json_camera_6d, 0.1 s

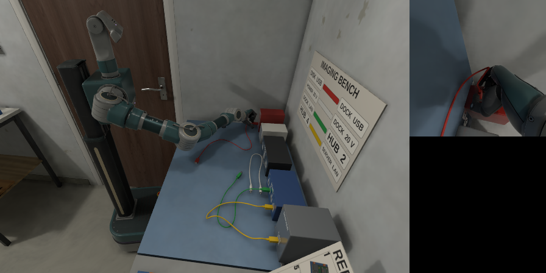R 298 -74 1218, 76 54 37, 12 -67 74, 12, tips 18 28 107, 17 66 108, 6 43 74, -10 40 66, -21 38 60. Base. Camera 1509, -1 -81 -59
{"arm": {"position": [0.298, -0.074, 1.218], "rotation": [-0.640, 0.517, 0.569, 0.116, -0.666, 0.736], "gripper": 0.012, "thumb": [0.018, 0.028, 0.107], "index": [0.017, 0.066, 0.108], "middle": [0.006, 0.043, 0.074], "ring": [-0.010, 0.040, 0.066], "little": [-0.021, 0.038, 0.060]}, "base": [0.000, 0.000, 0.000]}

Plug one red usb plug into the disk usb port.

{"arm": {"position": [0.298, -0.073, 1.218], "rotation": [-0.640, 0.517, 0.569, 0.116, -0.666, 0.737], "gripper": 0.007, "thumb": [0.018, 0.033, 0.107], "index": [0.018, 0.060, 0.108], "middle": [0.006, 0.044, 0.074], "ring": [-0.010, 0.040, 0.065], "little": [-0.021, 0.039, 0.059]}, "base": [0.000, 0.000, 0.000]}
